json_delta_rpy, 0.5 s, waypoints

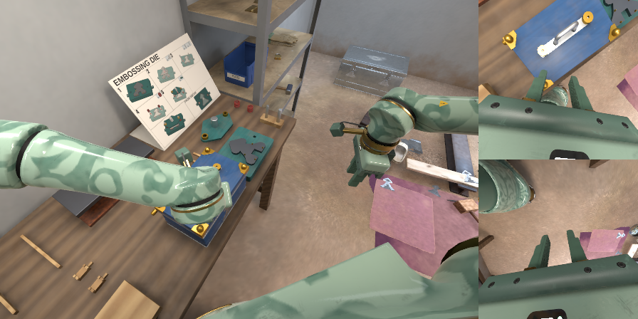R 310 -417 1017, 0 0 -100, 85 -53 0, 31. L 361 -35 1025, 41 -5 -91, -14 -99 -1, 40. Base. Camera 100 -26 1501, 58 -21 -78, -34 -94 0

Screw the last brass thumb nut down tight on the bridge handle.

{"right": {"position": {"x": 0.0, "y": 0.1, "z": 0.0}, "rotation": {"roll": 0.0, "pitch": 0.0, "yaw": -0.1}}, "left": {"position": {"x": -13.3, "y": -1.6, "z": 9.4}, "rotation": {"roll": -0.5, "pitch": -5.2, "yaw": 33.6}}, "base": {"forward": 0.0, "left": 0.1, "turn_left": 0.0}}
